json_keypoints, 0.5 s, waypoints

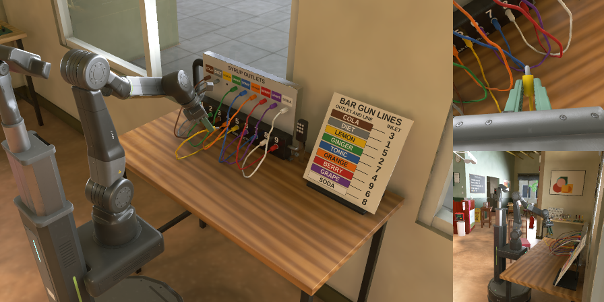R 481 -40 196, 44 -24 -87, -47 -88 0, 16. Base. Camera -513 -1095 1061, 59 58 -56, 70 -72 0
{"arm": {"points": [428.8, -11.7, 300.1, 490.0, -24.1, 196.0, 472.8, -56.2, 196.1]}, "base": [0.0, 0.0, 0.000]}

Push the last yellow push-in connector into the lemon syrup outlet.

{"arm": {"points": [559.7, 112.1, 327.2, 620.0, 118.1, 223.2, 618.6, 97.7, 223.2]}}
